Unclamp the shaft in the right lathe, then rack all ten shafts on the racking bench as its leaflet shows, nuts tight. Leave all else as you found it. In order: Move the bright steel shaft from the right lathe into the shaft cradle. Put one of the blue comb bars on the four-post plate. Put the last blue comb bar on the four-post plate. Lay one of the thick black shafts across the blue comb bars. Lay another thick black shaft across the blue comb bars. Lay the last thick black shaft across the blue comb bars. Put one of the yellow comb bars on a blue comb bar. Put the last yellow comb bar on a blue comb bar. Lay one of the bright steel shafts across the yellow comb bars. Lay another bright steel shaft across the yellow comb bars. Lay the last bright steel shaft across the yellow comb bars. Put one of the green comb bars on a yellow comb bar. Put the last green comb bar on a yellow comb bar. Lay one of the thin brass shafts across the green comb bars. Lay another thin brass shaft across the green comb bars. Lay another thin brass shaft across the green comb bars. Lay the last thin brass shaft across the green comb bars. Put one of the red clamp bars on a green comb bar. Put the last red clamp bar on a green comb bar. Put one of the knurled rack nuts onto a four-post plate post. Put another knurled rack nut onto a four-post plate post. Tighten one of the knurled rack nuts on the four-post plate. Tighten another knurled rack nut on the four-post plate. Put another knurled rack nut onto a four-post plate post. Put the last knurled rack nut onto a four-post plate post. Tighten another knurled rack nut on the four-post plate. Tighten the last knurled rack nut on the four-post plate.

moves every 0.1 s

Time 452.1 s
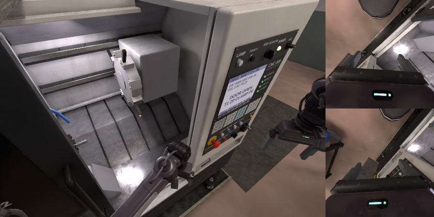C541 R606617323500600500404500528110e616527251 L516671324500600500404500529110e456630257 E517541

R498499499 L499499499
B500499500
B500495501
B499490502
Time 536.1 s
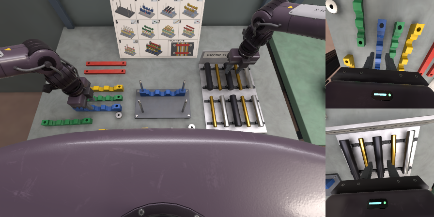C568 R585653357499600500600501501042e607545296 L423655315501600500499500600032e378547269 E500568

hold
L501499499
hold
hold
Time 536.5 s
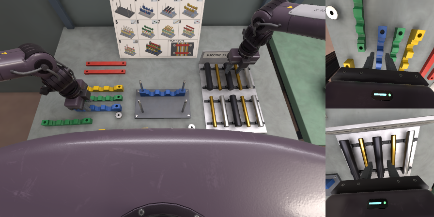C568 R585653357499600500600501501042e607545296 L420656314500600500499500600032e377547268 E500568

hold
hold
L501499499
hold
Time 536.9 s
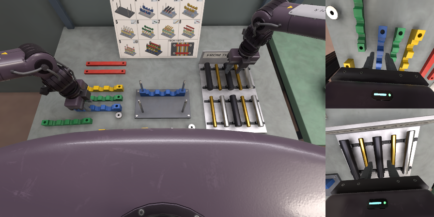C568 R585653357499600500600501501042e607545296 L421656314500600500499500600032e378547268 E500568

hold
hold
L501509499
L502518499
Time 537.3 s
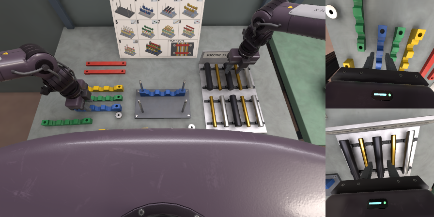C568 R585653357499600500600501501042e607545296 L421658315500600500499500600032e378548269 E500568

L502521499
L501520499
L500515499
L500509499e502507503
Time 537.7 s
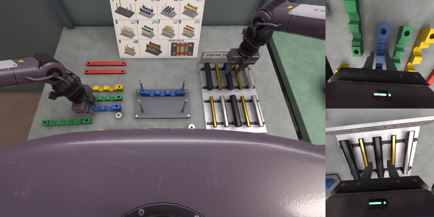C568 R585653357499600500600501501042e607545296 L421666314500600499499501600032e380551272 E500568

L500504499e500506500
Le501502502
hold
hold
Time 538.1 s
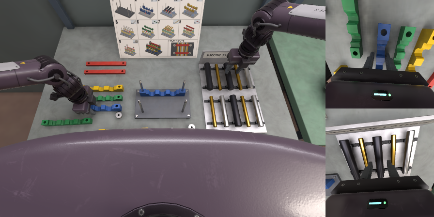C568 R585653357499600500600501501042e607545296 L421668314500600500499500600032e380552272 E500568

L501499499500500500468
hold
L500499499
hold
hold
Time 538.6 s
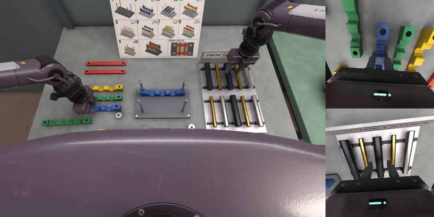C568 R585653357499600500600501501042e607545296 L421667314500600500499500600022e380552272 E500568

hold
hold
L500497499
L501492499
L504480499
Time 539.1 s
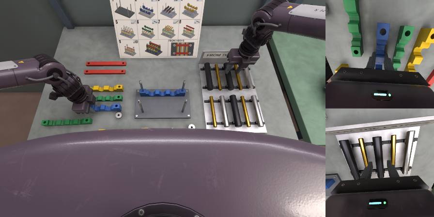C568 R585653357499600500600501501042e607545296 L422665314500600500499500600022e380552272 E500568

L508468499
L518461498
L526459497
L529458497
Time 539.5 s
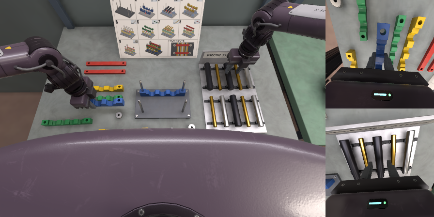C568 R585653357499600500600501501042e607545296 L430648314500600500499500600022e379548270 E500568

L530458498
L530458498e511485518
L531462497e512479520
L538475497e520480529
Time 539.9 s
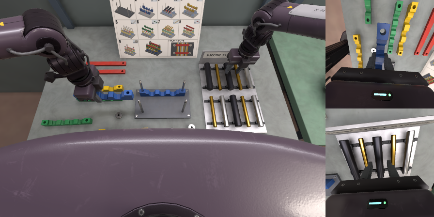C568 R585653357499600500600501501042e607545296 L444631313500600500499500600022e382541277 E500568

L546490496e527487537
L550498496e534492540
L551499497e540488539
L550499497e544490536
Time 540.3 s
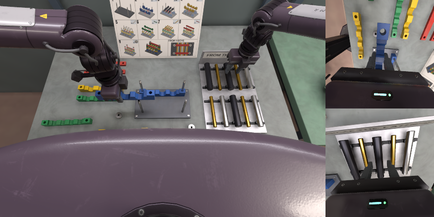C568 R585653357499600500600501501042e607545296 L465631312500600500499500600022e397535293 E500568

L550499496e545495532
L550499495e543499527
L550499496e546494523
L547501496e549492519
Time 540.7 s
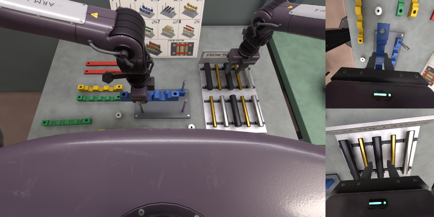C568 R585653357499600500600501501042e607545295 L487631311500600500499500600022e417533306 E500568

L542502497e543496514
L524502498
L507500498
hold
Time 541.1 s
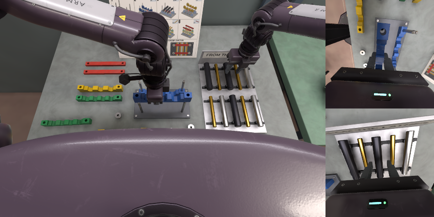C568 R585653357499600500600501501042e606545295 L496631310500600500499500600022e428532309 E500568

hold
hold
hold
L500500499
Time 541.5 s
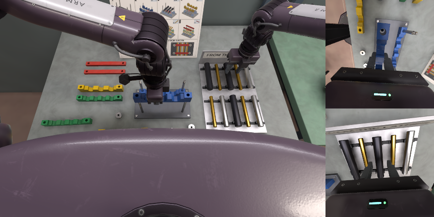C568 R585653357499600500600501501042e607545296 L496631310500600500499500600022e429532309 E500568

L499502499
L498503500
L498504500
L499505499
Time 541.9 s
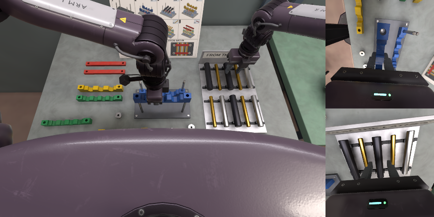C568 R585653357499600500600501501042e607545295 L496633311500600500499500600022e429533310 E500568

L500505499
L500504499
L499504499
L499505498
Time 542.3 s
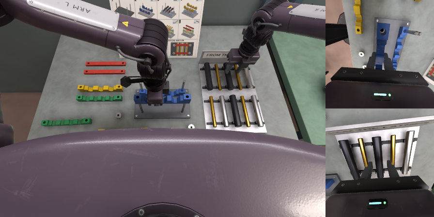C568 R585653357499600500600501501042e606545295 L496636311500600500499500600022e430534310 E500568

L499505498
L498503499
hold
L499500499
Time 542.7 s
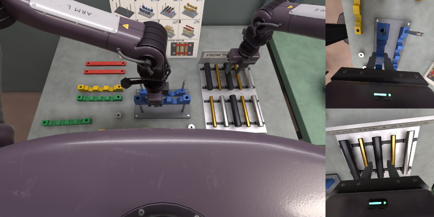C568 R585653357499600500600501501042e607545296 L496637311500600500499500600022e430536310 E500568

hold
hold
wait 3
L498499500
hold
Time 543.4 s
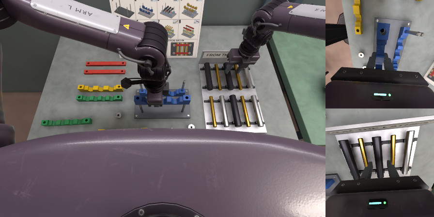C568 R585653357499600500600501501042e606545296 L496637311500600500499500600022e430536310 E500568

hold
L499499499
R499500499 L499500499
R499508499 L499507499
R498516498 L499516499
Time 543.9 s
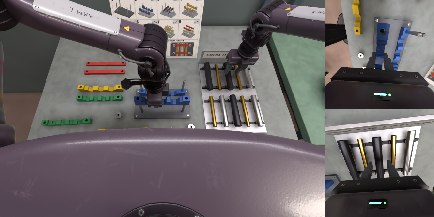C568 R585655357499600500600501501042e606546296 L496640311500600500499500600022e430536311 E500568

R498520498 L499524499
R499518499 L499529499
R499513499 L499531499
R499508499 L499531499e509517503
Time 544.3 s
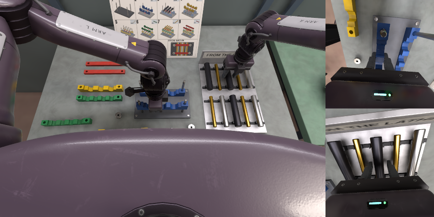C568 R585663357499600500600501501042e604550297 L496653311500600500499500600022e432544311 E500568

R499503499 L499530499
L499527499
L499519499
L499510500
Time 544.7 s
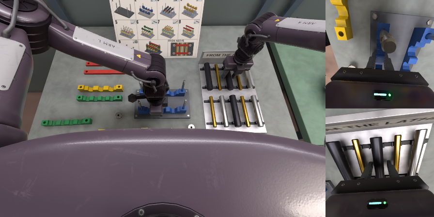C568 R585664357499600500600501501042e604551298 L496664311500600500499500600022e435551312 E500568

L499504499
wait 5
R499499498
hold
hold
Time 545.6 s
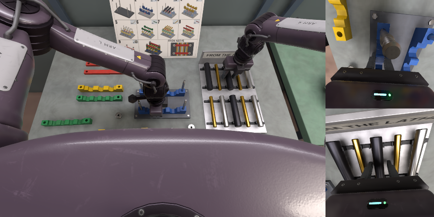C568 R585664357499600500600501501042e604551298 L496665311500600500499500600022e435552312 E500568

hold
R499499499500500500460 L499499499501500500510
R499499499500500500460
R499499498500500500460
hold
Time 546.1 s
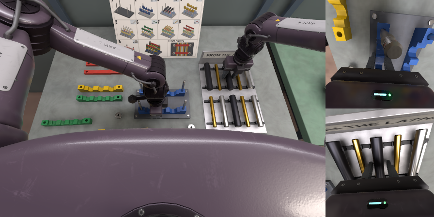C568 R585664357499600500600501501032e604551298 L496664311500600501499499600030e435552312 E500568

R499498499500500500468
hold
R501497499 L499490499
R501494499 L499473499
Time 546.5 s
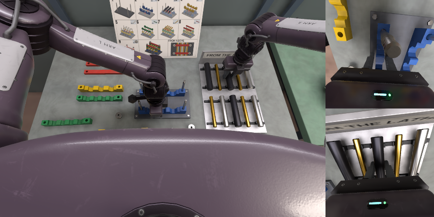C568 R584664357499600500600501501027e604551297 L496663311500600501499499600032e435551312 E500568

R501484499 L495459501
R501469499 L490454503e482470496
R499458499 L484453503e479468493
R497452499 L479453504e475469490
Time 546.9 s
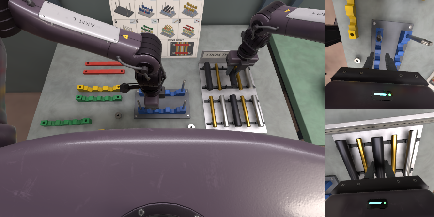C568 R585653356499600500600501501027e606545295 L492643312500600501499499600032e427538309 E500568

R492453498 L472459509e471474487
R483458494 L464471513499500500500e467482484
R471468489 L457487516e464490482
R459478485 L453501517
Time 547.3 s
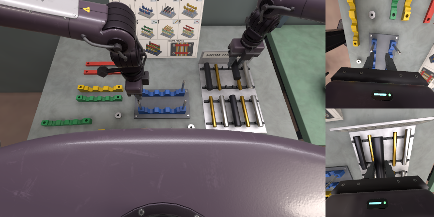C568 R578637354499600500600501501027e609538293 L477631318501600500499500600032e412530302 E500568

R451485481 L453511517
R450487481 L454517517
R450487481e483494513 L455520516
R451488481e481495514 L455521516
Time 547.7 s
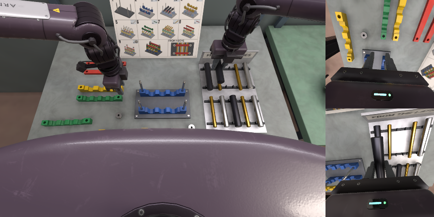C568 R557632346499600500600501500027e605536296 L458638326500600499499501600032e400533295 E500568

R451488481e478496515 L455521516
R451488480e475495516 L455521516e483518487
R450488481e469488516 L456521516
R451492481e466489516 L455521516e489519490
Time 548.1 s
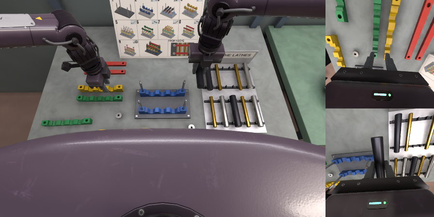C568 R536628339499600500600501500027e595532302 L438648333501600499499501600032e392539289 E500568

R451496480e465496516 L456521516
R451497480 L458521515
R452497480 L468516512
R452497481e457497511 L486507505
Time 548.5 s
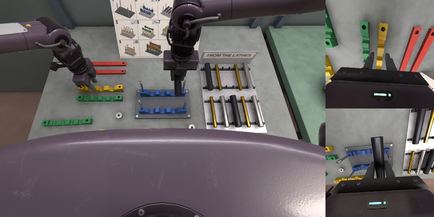C568 R514628330499600500600501501027e580532308 L421657340501600499499501600032e390545287 E500568

R452497480e453492508
R452498480e453497506
R460506483e461508505
R474521489e471517504 L501498499
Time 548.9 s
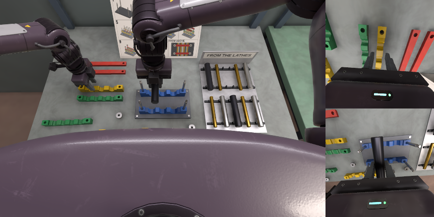C568 R494630323500600500600500501027e562532312 L421657340500600500499500600032e390545287 E500568

R488532495e479521503
R497537498e485522502
R502538499e492526502 L502499499
R503538498e494530501
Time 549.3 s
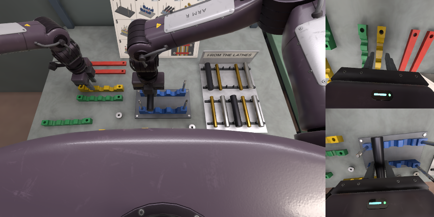C568 R490646322499600500600501501027e556541312 L421657341500600500499500600032e390545286 E500568

R502528498
R501511498
R501499500
R502497499
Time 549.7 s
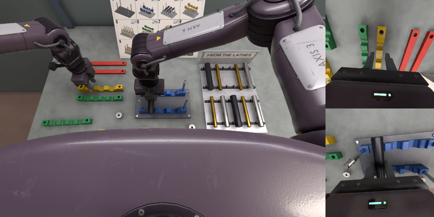C568 R490654322499600500600501501027e555547313 L421657340500600500499500600032e390545286 E500568

hold
hold
hold
R502497499 L503499498
R503497499
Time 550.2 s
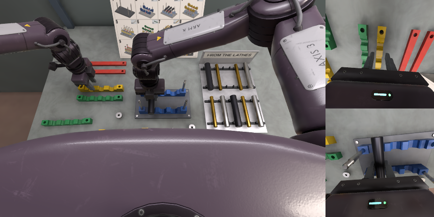C568 R490654322499600500600501501027e555547313 L421657340500600500499500600032e390545287 E500568

L502498499
hold
hold
R500502499501500499500
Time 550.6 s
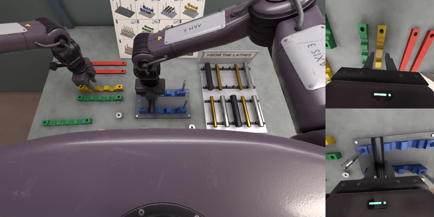C568 R491654322499600500600501501027e555547313 L421657341500600500499500600032e390545287 E500568

R500508498
R501511498501499500500
R501510499
R501508499
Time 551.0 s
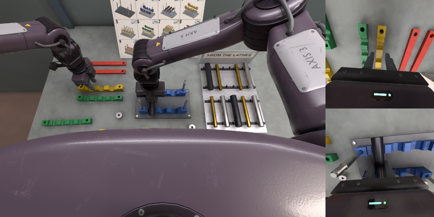C568 R491659322500600501600500502027e553550312 L421657341500600500499500600032e390545287 E500568

R501505499
R501502499
L501499498
hold
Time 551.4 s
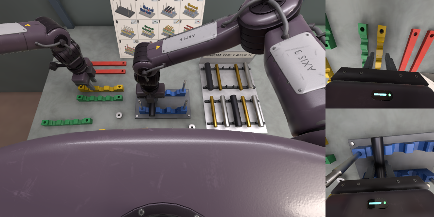C568 R491662322500600501600500501027e553552312 L421657340500600500499500600032e390545287 E500568

hold
R501498499500500500515
hold
R501498498
hold
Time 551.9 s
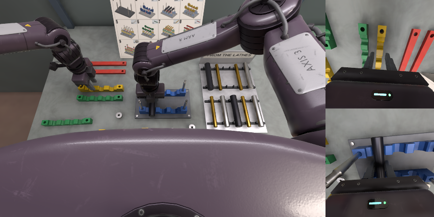C568 R490662322500600501600500501037e553552312 L421657340500600500499500600032e390545287 E500568

hold
hold
R502497499
R504482499
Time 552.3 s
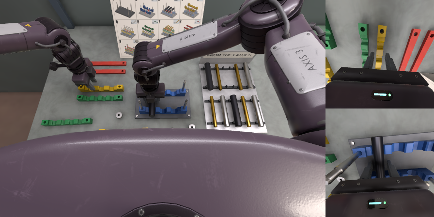C568 R491660322500600501600500502042e553551313 L421657341500600500499500600032e390545287 E500568

R509466498
R524463496
R539468494
R547472494e546477495
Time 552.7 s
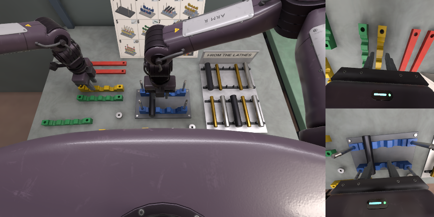C568 R503645320500600501600500502042e565542313 L421657341500600500499500600032e391545287 E500568

R548473493e546477491
R547474493e545480487
R547474493e545483483
R548476493e545485479
